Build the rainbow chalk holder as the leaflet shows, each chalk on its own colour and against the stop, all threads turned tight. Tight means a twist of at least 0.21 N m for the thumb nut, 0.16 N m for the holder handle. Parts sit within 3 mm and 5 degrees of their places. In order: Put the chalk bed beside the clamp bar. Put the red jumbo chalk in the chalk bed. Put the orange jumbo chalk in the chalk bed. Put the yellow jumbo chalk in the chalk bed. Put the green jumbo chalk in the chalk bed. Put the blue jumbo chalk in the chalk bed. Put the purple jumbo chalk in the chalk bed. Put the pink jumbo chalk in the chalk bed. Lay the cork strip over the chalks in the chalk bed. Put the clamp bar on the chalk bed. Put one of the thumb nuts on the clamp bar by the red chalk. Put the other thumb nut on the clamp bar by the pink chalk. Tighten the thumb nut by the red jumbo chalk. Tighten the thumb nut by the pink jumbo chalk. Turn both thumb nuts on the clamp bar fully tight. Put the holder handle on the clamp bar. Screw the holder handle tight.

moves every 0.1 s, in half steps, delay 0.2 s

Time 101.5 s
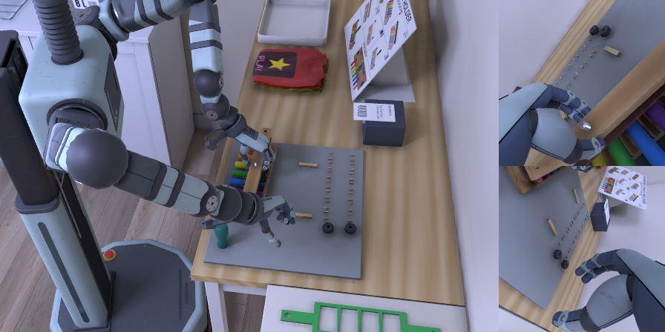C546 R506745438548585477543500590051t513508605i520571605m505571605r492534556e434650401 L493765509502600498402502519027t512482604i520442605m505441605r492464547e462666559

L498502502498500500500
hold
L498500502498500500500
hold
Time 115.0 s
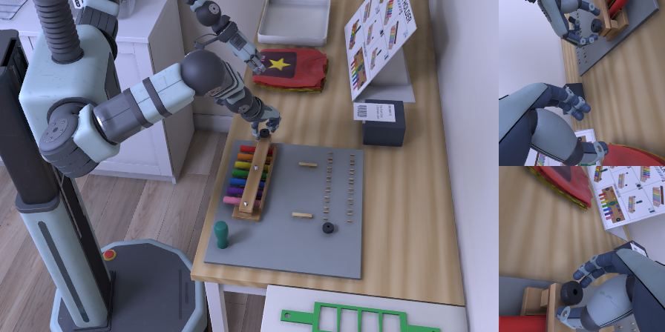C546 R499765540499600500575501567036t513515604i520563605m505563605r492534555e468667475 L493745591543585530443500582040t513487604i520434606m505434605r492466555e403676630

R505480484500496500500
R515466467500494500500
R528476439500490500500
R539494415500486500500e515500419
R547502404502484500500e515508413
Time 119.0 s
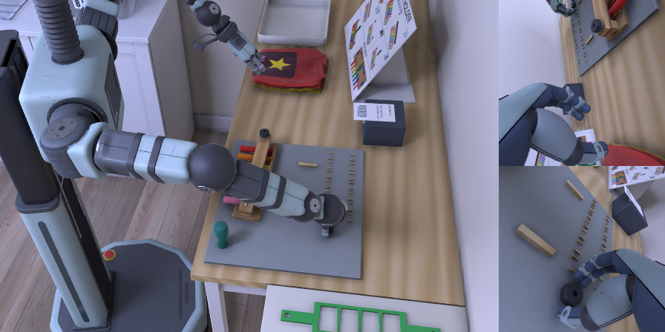C546 R536778466499600500539500592034t513516604i520563605m505563605r492534556e472688431 L493745591543585530443500582040t513487604i520434606m505434605r492466555e403677631

Rt500504500i500496500m500496500
Ri500496500m500496500
Rt500504500i500496500m500496500
Rt500499500i500501500m500496500
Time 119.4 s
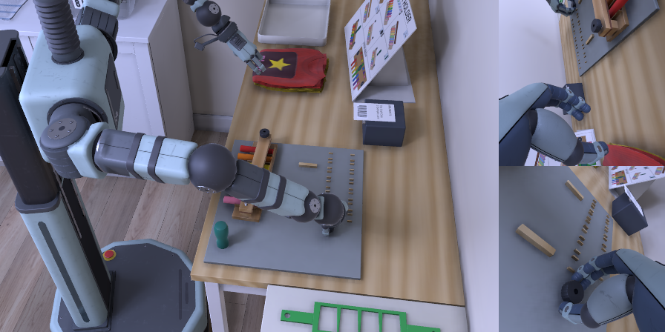C546 R536778466499600500540501592024t513521604i520558605m505557605r492534556e472688431 L493745591543585530443500582040t513487604i520434606m505434605r492466555e403677631

Rt500506499i500498500m500499500r500500499
Rt501513497i499495499m500497499r500500498
Rm500497498r500500497
Rm500495498
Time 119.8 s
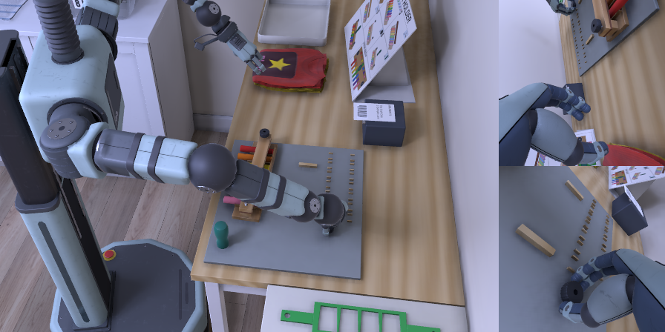C546 R536778466499600500540501592022t513522604i520557605m505556605r492534555e472688431 L493745591543585530443500582040t513487604i520434606m505434605r492466555e403677631

Rt501512497i499493498m500493498r500500498
Rr500500498
Rt501513497r500500498
R498494500r500500498
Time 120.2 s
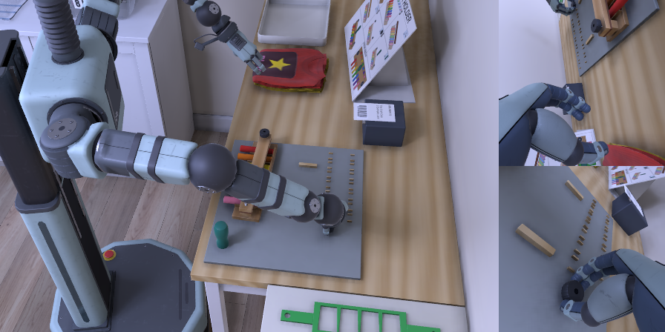C546 R536778466499600500540501592021t513522604i520556605m505555605r492534552e472688431 L493745591543585530443500582040t513487604i520434606m505434605r492466555e403677631

R498470500t501514496r500500498
R494442498500496500500r500501498
R480430501502486500500r500501498
R464434507500472500500
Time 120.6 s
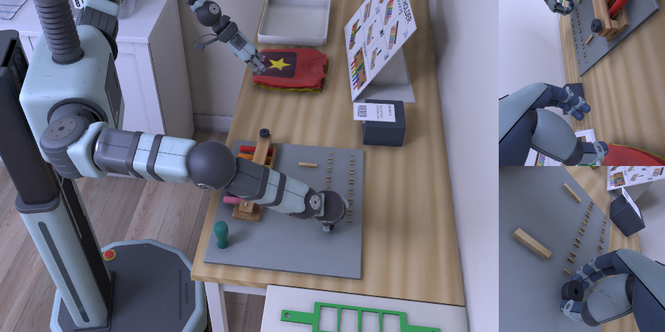C546 R536772466499600500539501592021t513523604i520557605m505555605r492534549e472683430 L493745591543585530443500582040t513487604i520434606m505434605r492466555e403677631

R448456512500456500500
R436480514500444500500m500493497r500501499
R432492514500440500500e498488504
R430492515500440500500e500486512
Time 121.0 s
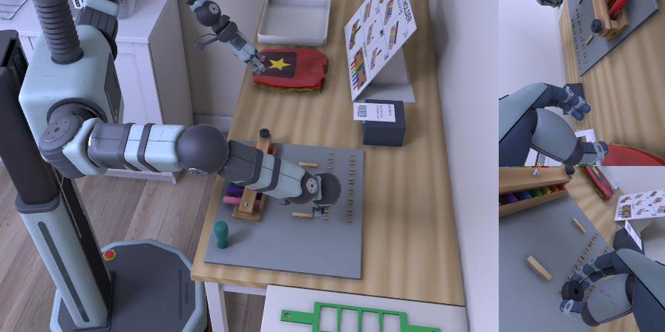C546 R526763468500600500509500600021t513523604i520557605m505555605r492535548e470674430 L493745591544585530443500582040t513487604i520434606m505434605r492466555e403677631

R430490515500440500500t501514496i499492498r500501499
R430492515500440500500
R430492515500440502500t501515496m500493497
R430492515500440502500
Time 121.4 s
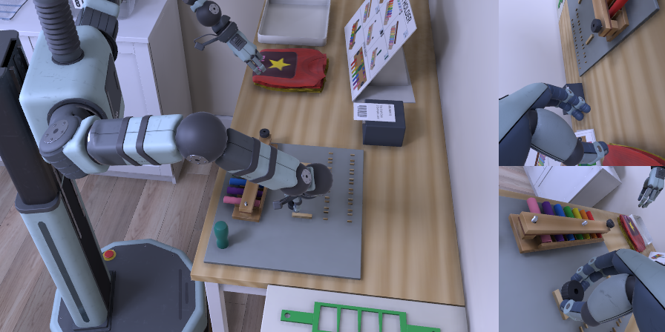C546 R511761472500600500464500593021t513523604i520556605m505555605r492536546e469669434 L493745591543585530443500582040t512487604i520434606m505434605r492466555e403677631

R430492515500440500500
R432492514500442500500
R432492514500442500500
R434494514500444500500
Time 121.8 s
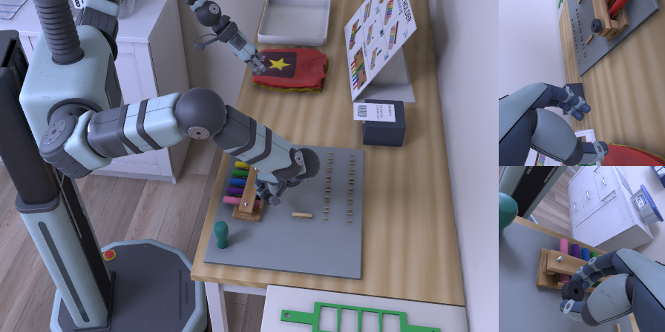C546 R496760476500600500427500568020t513523604i520556605m505555605r492536546e469662445 L493745591543585530443500582040t513487604i520434606m505434605r492466555e403677631

R450508510500458500500
R468520505500472502500
R484516501
R496506498500496500500
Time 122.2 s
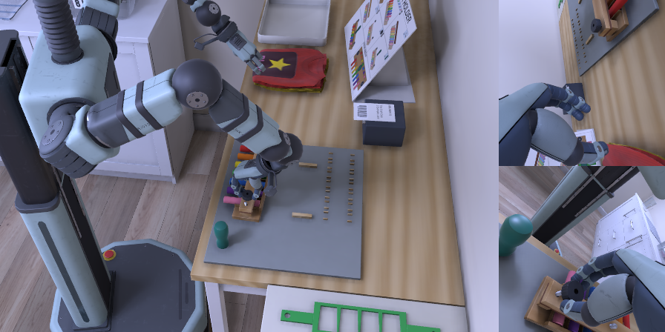C546 R486761479500600500409500541020t513523604i520556605m505555605r492536546e468659457 L493745591544585530443500582040t513487604i520434606m505434605r492466555e403677631

hold
hold
R500504498502502500500
R502512498
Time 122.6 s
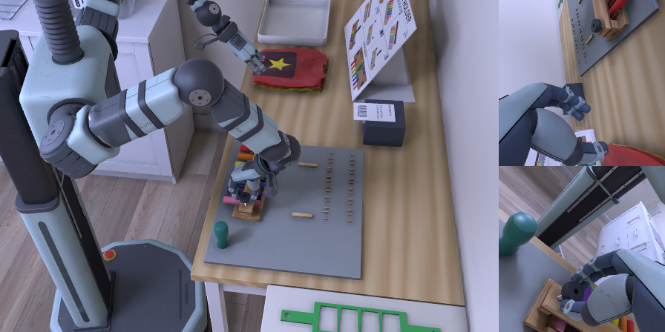C546 R485762479500600500408500539020t513523604i520556605m505555605r492536546e468659458 L493745591544585530443500582040t513487604i520434606m505434605r492466555e403677630

R502512498
R500510498
R498508498
R498508498t501516495
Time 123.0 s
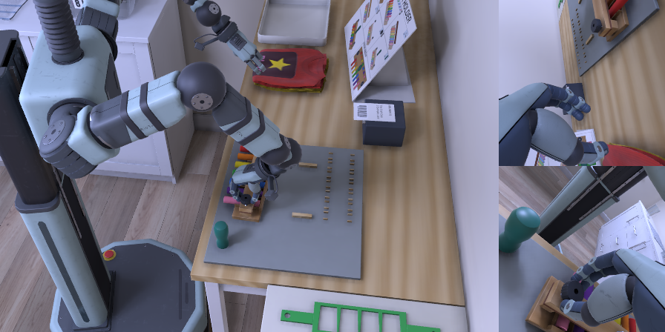C546 R486764479500600501408499539020t513523604i520556605m505555605r492536546e469661457 L493745591543585530443500582040t513487604i520434606m505434605r492466555e403677630

R498508498t501517495i499492498m500493497
hold
Rm500493498
hold
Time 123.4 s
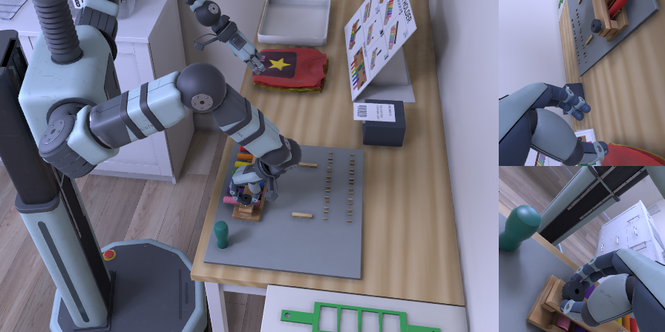C546 R486765479500600501408499539020t513522604i520556605m505555604r492536546e469662457 L493745591544585530443500582040t513487604i520434606m505434605r492466555e403677630

hold
R496502500
R494500502502500498500
R494504500
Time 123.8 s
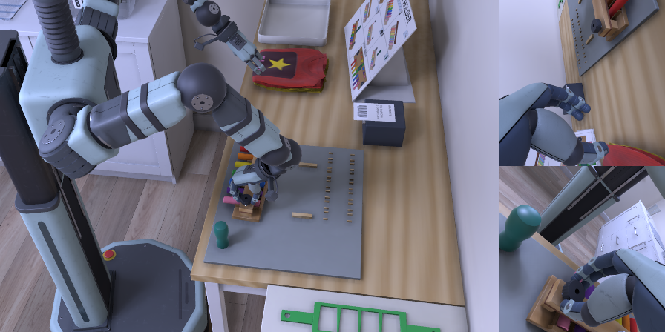C546 R486764479500600501408499539020t513522604i520556605m505555605r492536546e469662457 L493745591543585530443500582040t513487604i520434606m505434605r492466555e403677630

R498504498
R498508500
R498508500
R498504500500500500500
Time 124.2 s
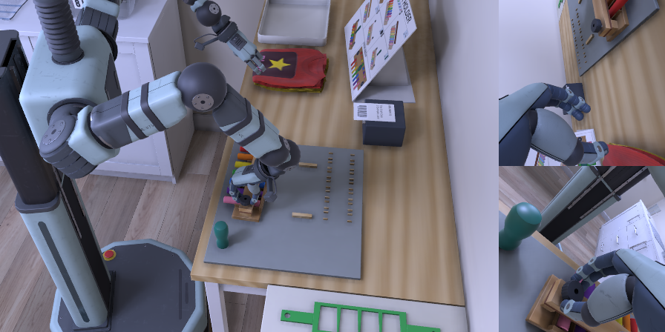C546 R485766479500600502408500539020t513523604i520556605m505555605r492536546e469662458 L493745591543585530443500582040t513487604i520434606m505434605r492466555e403677631

hold
hold
R496500502502500500500
R494496504
R494500504504500502500
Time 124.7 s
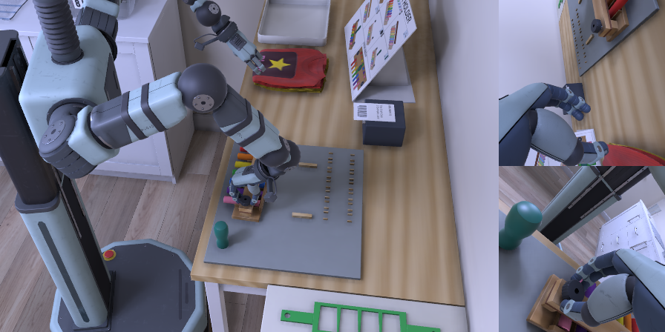C546 R485766479500600502408500539020t513523604i520556605m505555605r492536546e469662458 L493745591543585530443500582040t512487604i520434606m505434605r492466555e403677630

R494504502
R496508500
R496510500
R496510500
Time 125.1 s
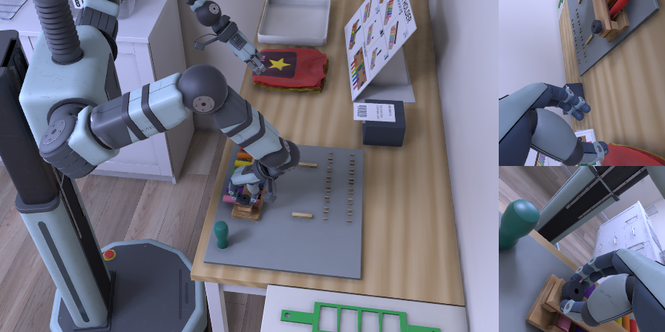C546 R485766480500600504408498539020t513522604i520556605m505554605r492536546e469663457 L493745591543585530443500582040t513487604i520434606m505434605r492466555e403677631

hold
hold
L500480490498492500500t500498500i500502500m500502500
L501464478494482500500t500496500
L505474460486466503500t501492499i499505499m500504499r500500498
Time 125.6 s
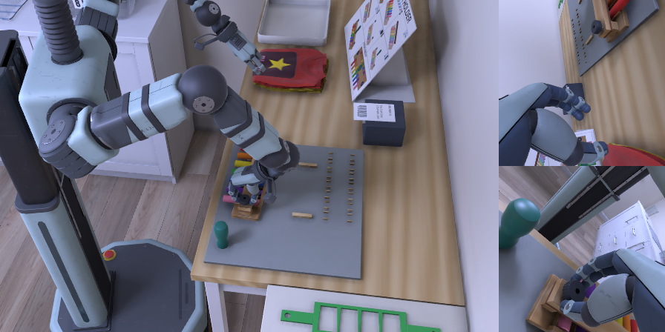C546 R485766480500600504408498539020t513522604i520556605m505554604r492536546e469663457 L493745591543585530442500582040t513487604i520434606m505434605r492466555e404676630

L506494446482452505500t500499500i500501500m500501500r499500500
R498508500500500500500 L508504440480448505500r500500501
L508506438478446503500r500500501
L508504440478446503500
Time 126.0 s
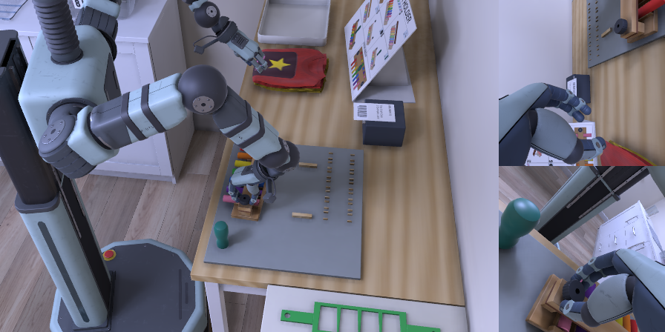C546 R485766480500600503408498539020t513522604i520556605m505554604r492536546e469663457 L494741582532589532422506562033t513483604i520438605m505437605r491466555e416663623

L508504440478446503500e600446398
L508504442478444503500e594456386
L508504442478444503500e582466379
L508504442478444503500e568480381
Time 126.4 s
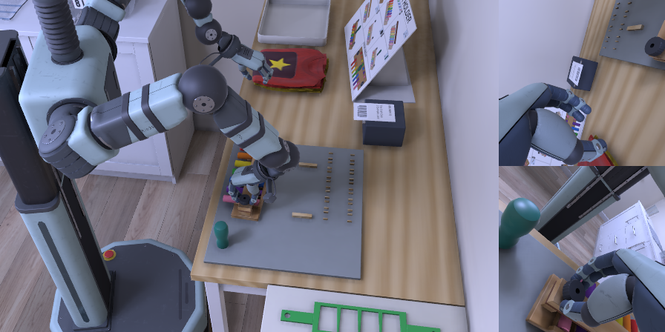C546 R485766480500600503408499539020t513522604i520556605m505554604r492536546e470663457 L496742569518594527404511525035t513484604i520437606m505437605r492466555e437651601

L508504442480444503500
L508504442478446503500
L508504442478446503500
L508506444478444503500
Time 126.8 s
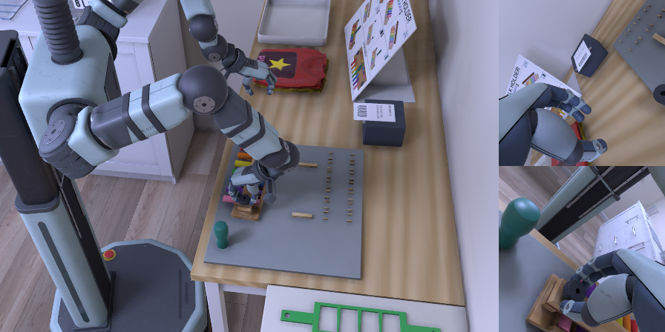C546 R485766480500600504408498539020t513522604i520556605m505554604r492536546e470663458 L497744555506598517402509483035t513485604i520437606m505437605r492466555e449648578

L506510446480448501500
L504534458484460501500
L503558472490472500500
L502564488494486500500
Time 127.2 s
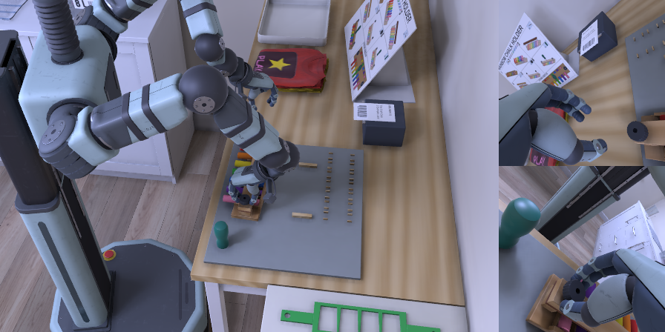C546 R485766480500600504408498539020t513522604i520556605m505554604r492536546e470663458 L498746543501600503416502446035t513485604i520437606m505437605r492466555e455652563

L500552496
L498530500
hold
L498500502500500500500
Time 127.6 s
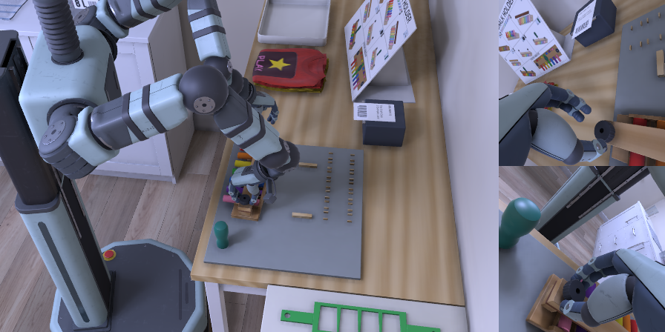C546 R485766480500600504408498539020t513522604i520556605m505554604r492536546e469663457 L499759540500600499421499438035t513485604i520437606m505437605r492466555e459660559

hold
hold
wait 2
Rm500495498 L502500502
hold
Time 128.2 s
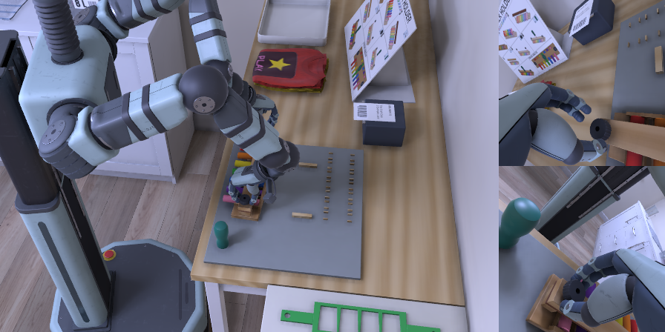C546 R485766480500600504408498539020t513522604i520556605m505554604r492536546e469663457 L499759540500600499421499438035t513485604i520437606m505437605r492466555e459660559

hold
hold
L498510500t500498500i500502500m500501500e506514504
L498520502t500493499i500504499m500503499r500500499
L500524502t500498500i500502500m500501500r500501500
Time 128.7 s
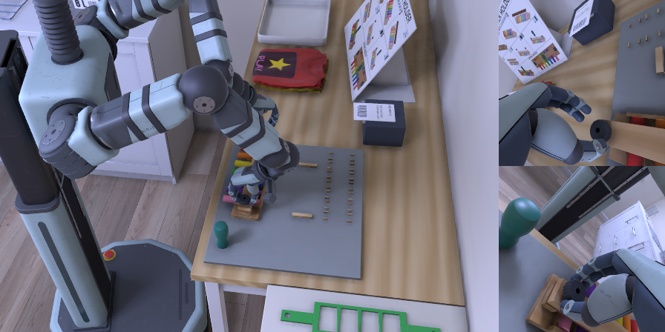C546 R485766480500600504408498539020t513522604i520556605m505554604r492536546e469663457 L499759540500600499421499438035t513484604i520437606m505437605r492466555e460662560

L500520500t500501500i500499500r500500501
Li500499500r500500501
L498502502
hold
